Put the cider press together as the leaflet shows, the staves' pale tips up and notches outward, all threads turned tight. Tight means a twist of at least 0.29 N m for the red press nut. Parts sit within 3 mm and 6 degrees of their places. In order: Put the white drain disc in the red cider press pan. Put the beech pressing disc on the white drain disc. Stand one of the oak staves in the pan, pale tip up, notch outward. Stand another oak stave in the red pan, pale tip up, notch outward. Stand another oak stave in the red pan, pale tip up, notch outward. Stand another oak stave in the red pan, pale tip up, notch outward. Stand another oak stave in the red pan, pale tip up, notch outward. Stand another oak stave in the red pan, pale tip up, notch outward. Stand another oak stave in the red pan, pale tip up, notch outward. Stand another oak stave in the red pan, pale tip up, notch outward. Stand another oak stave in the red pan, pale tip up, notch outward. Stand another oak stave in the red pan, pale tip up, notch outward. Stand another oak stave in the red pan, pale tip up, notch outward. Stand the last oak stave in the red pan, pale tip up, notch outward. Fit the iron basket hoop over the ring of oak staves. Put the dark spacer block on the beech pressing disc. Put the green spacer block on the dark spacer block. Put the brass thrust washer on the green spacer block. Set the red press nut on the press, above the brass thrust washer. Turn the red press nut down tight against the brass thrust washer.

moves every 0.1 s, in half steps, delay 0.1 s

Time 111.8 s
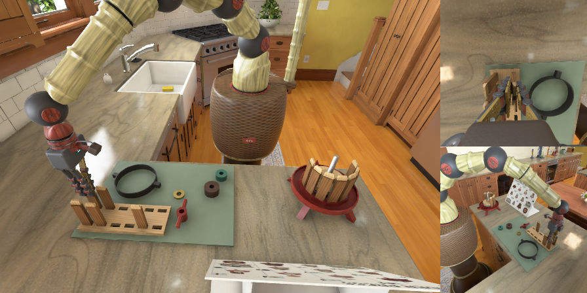C538 R400635366500600500505500600010e466507433

R503496503
R503480503
R503456503
R501426504
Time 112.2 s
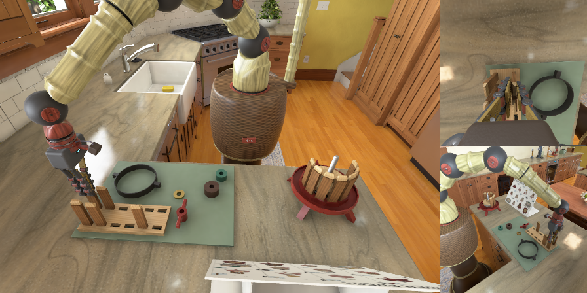C538 R400634366500600500505500600010e466506433

R502404506
R501382504
R505370503502500499500
R522372505502498499500
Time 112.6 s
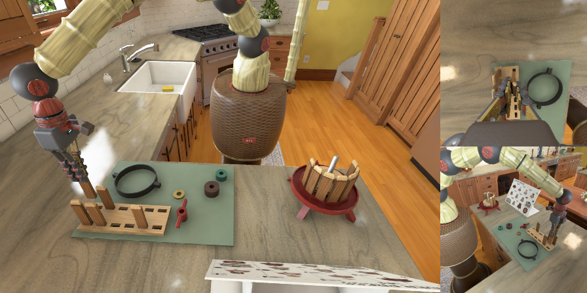C538 R400616366499600499505501600010e470496437

R546382509502496499500
R583412513502490499500
R614440516502484499500
R634468519502478499500
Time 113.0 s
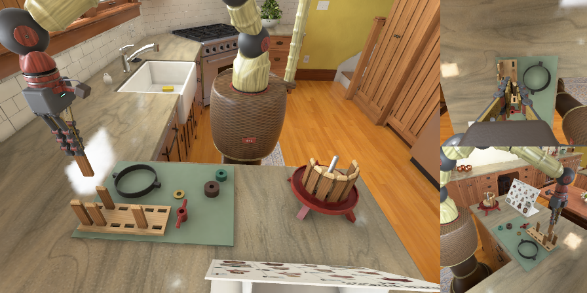C538 R408593367499600499501501600010e479482443

R636476518502472499500
R639484518502464499500
R638486517500458497500
R639486518500454497500
